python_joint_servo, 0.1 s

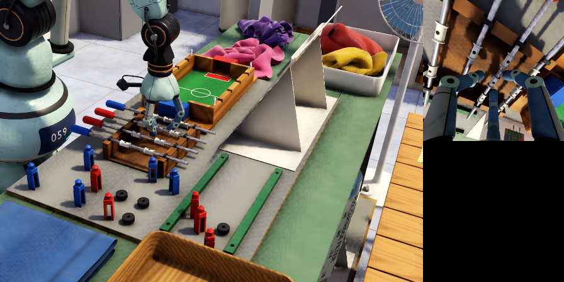R joints -7 15 131 -3 25 -80, 327 41 67, -1 0 -100, 0 100 0, 38, tips 0 -27 146, 23 13 147, -23 13 147. Torso joints 230. Base. Camera 885 -962 726, -32 79 -52, 91 41 6
arm.servo_j([-0.118, 0.257, 2.293, -0.057, 0.432, -1.402])
arm.gripper.move(0.038)
arm.move_thumb(0.000, -0.027, 0.146)
arm.move_index(0.023, 0.013, 0.147)
arm.move_middle(-0.023, 0.013, 0.147)
torso.move(0.230)
base.move(0.000, 0.000, 0.000)

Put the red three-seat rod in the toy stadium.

arm.gripper.move(0.026)
arm.move_thumb(0.000, -0.021, 0.148)
arm.move_index(0.018, 0.010, 0.148)
arm.move_middle(-0.018, 0.010, 0.148)
